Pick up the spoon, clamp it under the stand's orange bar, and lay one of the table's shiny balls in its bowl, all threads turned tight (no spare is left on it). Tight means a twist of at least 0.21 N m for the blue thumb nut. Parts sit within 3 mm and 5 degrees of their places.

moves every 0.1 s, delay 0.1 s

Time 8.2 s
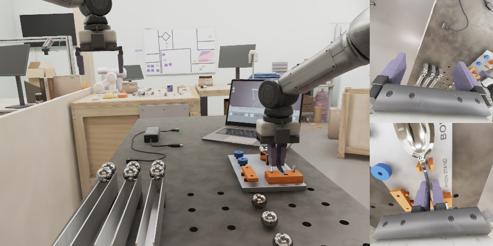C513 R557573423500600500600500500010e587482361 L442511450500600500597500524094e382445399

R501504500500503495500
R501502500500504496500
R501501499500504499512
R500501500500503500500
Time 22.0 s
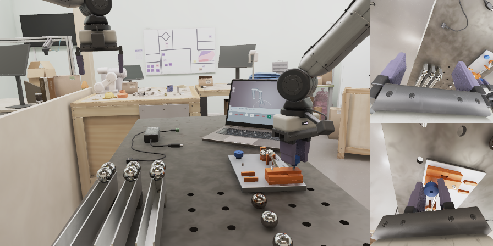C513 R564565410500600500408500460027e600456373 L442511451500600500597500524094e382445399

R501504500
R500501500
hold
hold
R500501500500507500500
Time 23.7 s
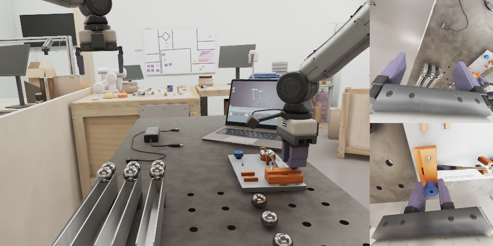C513 R564567410500600500491500600027e600462366 L442511450500600500597500524094e382445399

R500501500500559500500
R500501500500560500500
R500501500500560500500
R500501500500559500500
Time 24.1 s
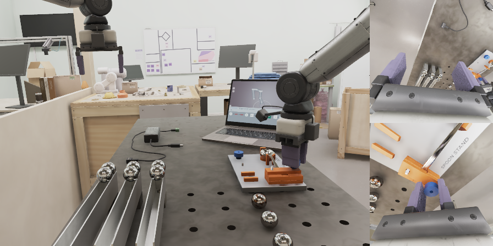C513 R564567410500600500577500563027e599466361 L442511450500600500597500524094e382445399

R500501500500559500500
R500501500500559500500
R500501500500559500500
R500501500500560500500
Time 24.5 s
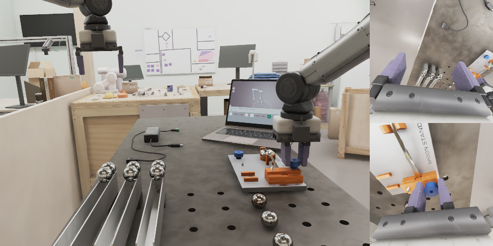C513 R564567410500600500600500493027e598470355 L442511450500600500597500524094e382445399

R500501500500560500500
R500501500500559500500
R500501500500559500500
R500501500500559500500e483521481
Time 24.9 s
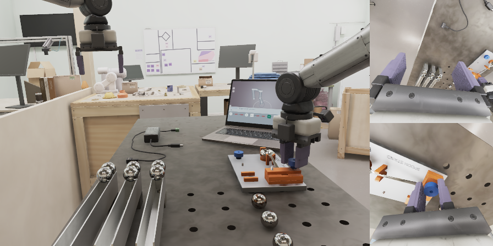C513 R564567410500600500550500413027e593478347 L442511450500600500597500524094e382445399

R500501500500557500510
R500501500500547500506
R500501500500533500500
R500501500500510500500
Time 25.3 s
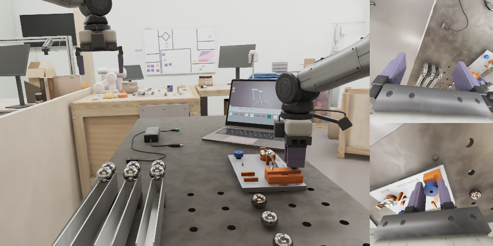C513 R564567410500600500473500404027e586486339 L442511450500600500597500524094e382445399

R500501501500489500500
R500500501500467500500e515485513
R500500500500451500500
R501499500500444500500
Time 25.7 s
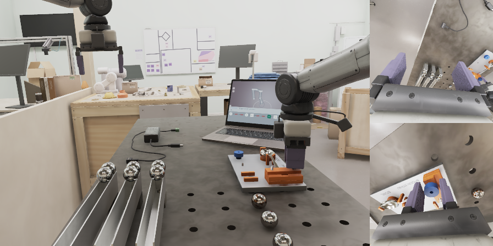C513 R564568410500600500484500401033e587485340 L442511450500600500597500524094e382445399

R500500500500444501500
R500500500500444501500
R500500500500443500500
R500499500500443500500
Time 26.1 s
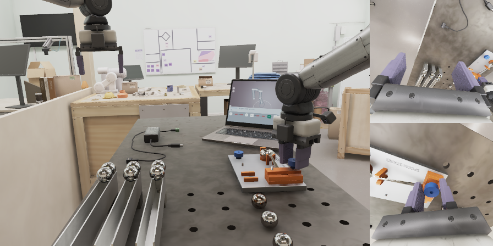C513 R564568410500600500562500421033e594476348 L442511450500600500597500524094e382445399

R500499500500443500500
R500500500499444500500
R499500500499444500500
R500500500500443500500
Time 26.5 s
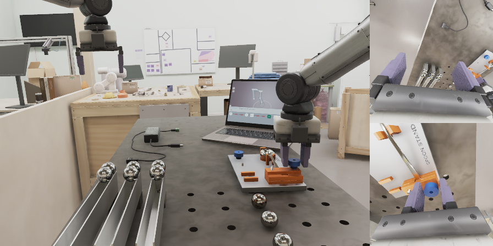C513 R564568410500600500600500493033e598470356 L442511450500600500597500524094e382445399

R500500500500443500500
R500500500500443500500
R500500500500443500500
R500500500500443500500
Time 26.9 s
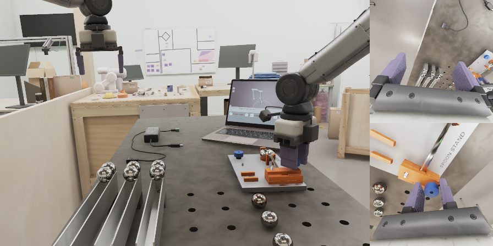C513 R564568410500600500571500570033e599466362 L442511450500600500597500524094e382445399

R500500500499443500500
R500500500499444500500
R500500500500444500500
R500499500500443501500
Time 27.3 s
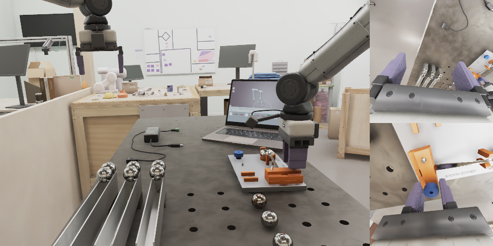C513 R564568410500600500506500600033e600462366 L442511450500600500597500524094e382445399

R500499501500443500500
R500500501500444500500
R500500500500443500500
R501500500500443500500
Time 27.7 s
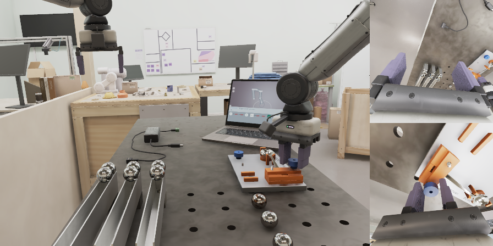C513 R564568410500600500423500563033e600460370 L442511450500600500597500524094e382445399

R500500500500443500500
R499500500500443500500
R500500499500445500485
R500500500500455500500
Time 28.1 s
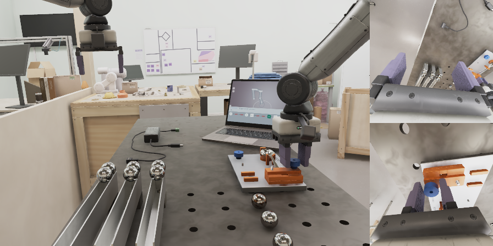C513 R564567410500600500401500484033e600458373 L442511450500600500597500524094e382445399

R500500500500467500500
R500500500500483500500
hold
hold
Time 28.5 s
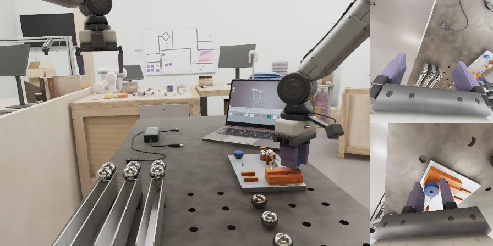C513 R564567410500600500421500439033e600456375 L442511450500600500597500524094e382445399

hold
hold
hold
hold
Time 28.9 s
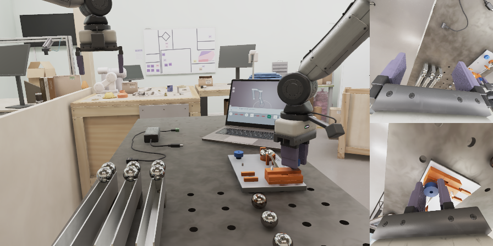C513 R564567410500600500421500439027e600456375 L442511450500600500597500524094e382445399

R500500500500507500500
R500500500500518500500
R500500500500534500500
R500500500500548500500
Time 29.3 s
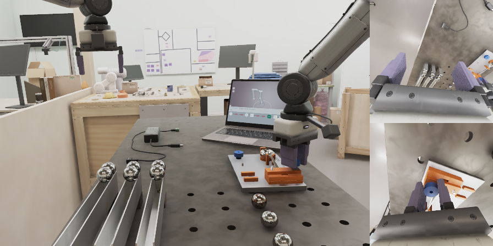C513 R564567410500600500411500454027e600457374 L442511451500600500597500524094e382445399

R500500500500555500500
R500500500500556500500
R500500500500557500500
R500500500500557500500
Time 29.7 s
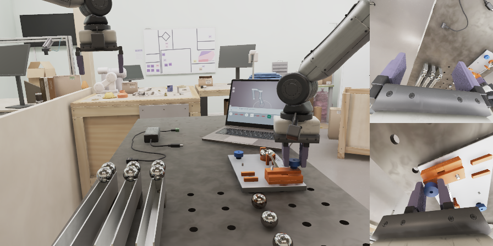C513 R564568410500600500405500532027e600459372 L442511450500600500597500524094e382445399

R500500500500557500500
R500500500500557500500
R500500500500557500500
R500500500500556500500
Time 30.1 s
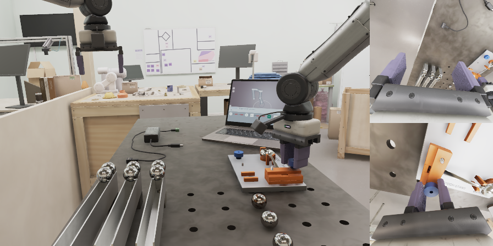C513 R564568410500600500460500592027e600461368 L442511450500600500597500524094e382445399

R500500500500557500500
R500500500500557500500
R500500500500556500500
R500500500500556500500
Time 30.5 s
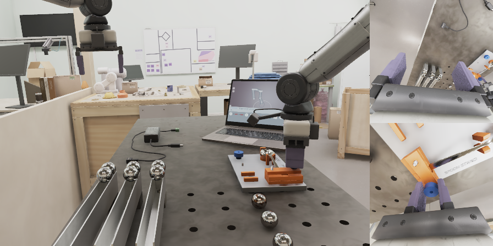C513 R564568410500600500542500591027e600463365 L442511450500600500597500524094e382445399

R500500500500557500500
R500500500500557500500
R500500501500557500500
R500500501500556500500
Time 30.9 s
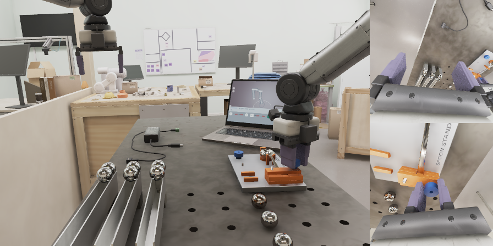C513 R564568410500600500595500530027e599467360 L442511450500600500597500524094e382445399

R500500501500556500500
R500500501500557499500
R500500501500557499500
R500500501500557500500
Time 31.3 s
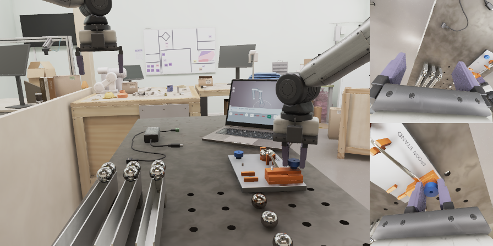C513 R564568410500600500591500459027e597472353 L442511450500600500597500524094e382445399

R500500500500556500500
R500500500500556500500
R500500500500557500500
R500500500500555500510
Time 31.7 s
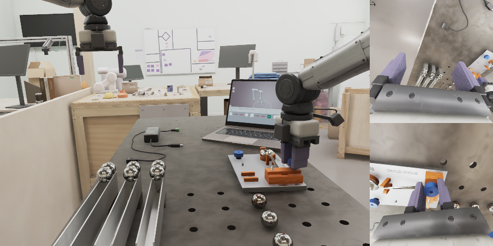C513 R564568410500600500520500402027e592480345 L442511450500600500597500524094e382445399

R500500500500545500507
R500500500500531500500e489511491
R500500500500510500500
R500500500500489500500
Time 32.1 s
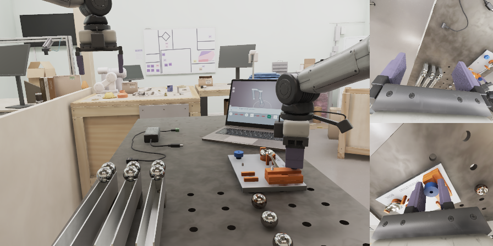C513 R564568410500600500465500406027e585487339 L442511450500600500597500524094e382445399

R499500501500467500500
R500500501500451500500
R501500500500444500500
R500500499500443500500
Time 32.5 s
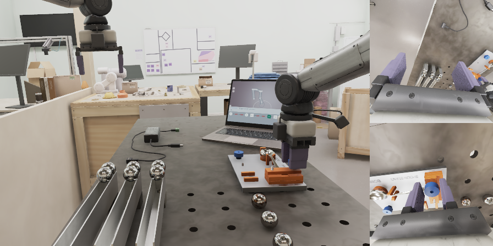C513 R564568410500600500516500401034e589483343 L442511451500600500597500524094e382445399

R499500500500443500500
R500500500500443500500
R501499500499443500500
R500499500499443500500
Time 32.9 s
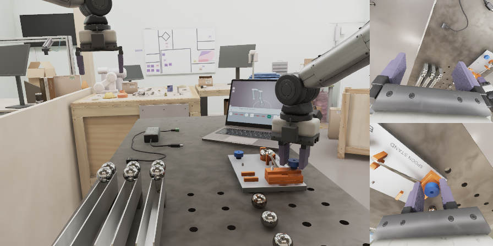C513 R564568410500600500585500447034e595475351 L442511450500600500597500524094e382445399

R500500500500444501500
R500500500500444501500
R500500500500443500500
R500500500500443500500
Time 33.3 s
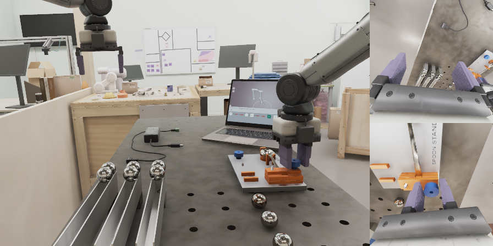C513 R564568410500600500599500517034e598469358 L442511450500600500597500524094e382445399

R500500500500443500500
R501499500500443500500
R499500500500443500500
R500500500500443500500
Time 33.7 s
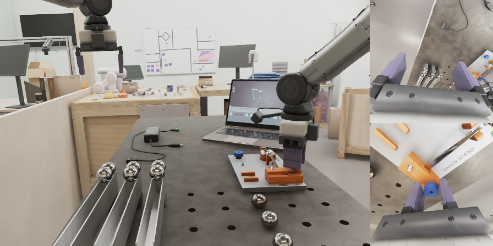C513 R564568410500600500544500590034e600464363 L442511450500600500597500524094e382445399

R500500500500444500500
R500500500500444500500
R500500500500443500500
R500500500500443500500
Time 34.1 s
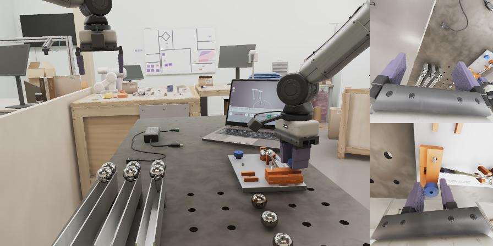C513 R564568410500600500473500596034e600462367 L442511450500600500597500524094e382445399

R500500500500444500500
R500500500500443500500
R500499500500443500500
R500499500500443500500
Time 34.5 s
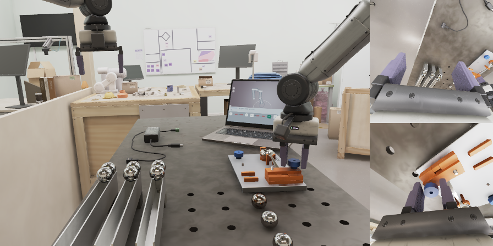C513 R564568410500600500406500534034e600459371 L442511450500600500597500524094e382445399

R500500500500443500500
R500501500500445500485
R500500500500455500500
R500500500500467500500
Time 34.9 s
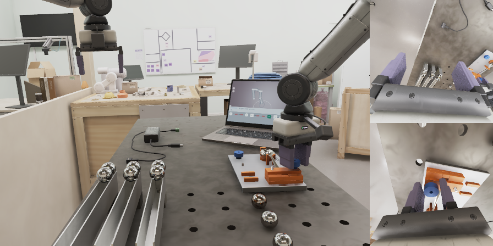C513 R564568410500600500411500455034e600457374 L442511450500600500597500524094e382445399

R500500500500482500500
hold
hold
hold
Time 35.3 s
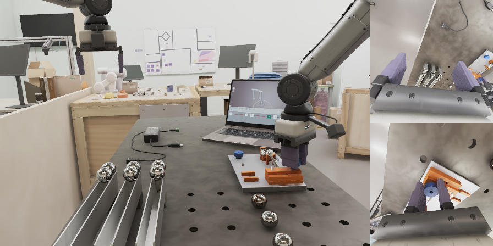C513 R564568410500600500423500436026e599457375 L442511450500600500597500524094e382445399

hold
R500500500500500500490
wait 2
R500500500500508500500
R500500500500518500500
R500500500500534500500
R500500500500549500500
